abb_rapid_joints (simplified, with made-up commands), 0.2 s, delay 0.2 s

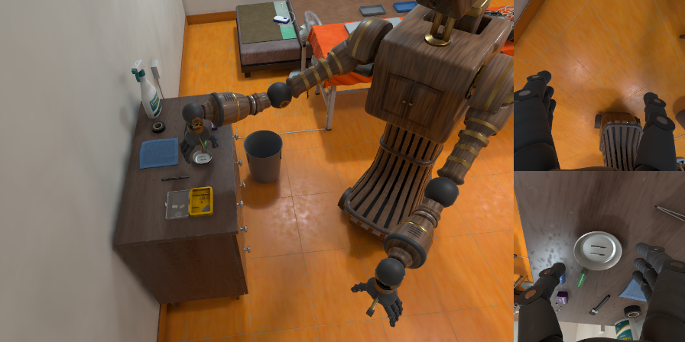R joints 61 29 41 3 -104 -3, 650 -591 793, -7 -18 -98, 92 -38 0, 100, tips 0 -60 145, 23 58 147, 0 58 147, -23 58 147. L joints 48 0 47 0 -95 90, 699 236 637, 0 0 -100, 0 -100 0, 126, tips 0 76 145, 23 -74 147, 0 -74 147, -23 -74 147. Torso joints 578. Camera 1229 279 1831, -46 -45 -76, -64 76 -6
T_ROB_R: MoveAbsJ [60.9,29.5,40.9,3.0,-104.3,-3.1], v10, fine, tool0;
T_ROB_R: g_MoveTo 100.1;
T_ROB_R: Set_thumb [0.0,-60.1,145.3];
T_ROB_R: Set_index [23.0,57.7,146.5];
T_ROB_R: Set_middle [0.0,57.7,146.5];
T_ROB_R: Set_ring [-23.0,57.7,146.5];
T_ROB_L: MoveAbsJ [47.6,0.0,47.3,0.0,-94.9,90.0], v10, fine, tool0;
T_ROB_L: g_MoveTo 126.1;
T_ROB_L: Set_thumb [0.0,75.8,144.9];
T_ROB_L: Set_index [23.0,-74.1,146.5];
T_ROB_L: Set_middle [0.0,-74.1,146.5];
T_ROB_L: Set_ring [-23.0,-74.1,146.5];
Set_torso [578.3];

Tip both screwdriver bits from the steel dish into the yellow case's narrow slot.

T_ROB_R: MoveAbsJ [59.5,29.1,39.4,3.4,-101.6,-2.5], v60, fine, tool0;
T_ROB_R: g_MoveTo 97.5;
T_ROB_R: Set_thumb [0.0,-56.8,145.8];
T_ROB_R: Set_index [23.0,54.2,146.8];
T_ROB_R: Set_middle [0.0,54.2,146.8];
T_ROB_R: Set_ring [-23.0,54.2,146.8];
T_ROB_L: MoveAbsJ [47.7,0.0,47.2,0.0,-94.8,90.0], v10, fine, tool0;
